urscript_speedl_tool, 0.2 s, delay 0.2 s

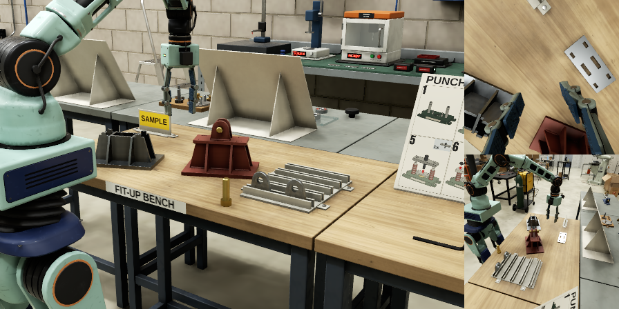R -149 338 1572, -2 100 -1, 86 2 51, 64. Base. Camera 470, 0 29 96, 100 -1 0

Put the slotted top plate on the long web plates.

speedl(in_tool([-0.025, 0.186, 0.072, -0.03, 0.02, -0.65]), a=5)
rq_move(137)
set_base([0.000, 0.000, 0.00])
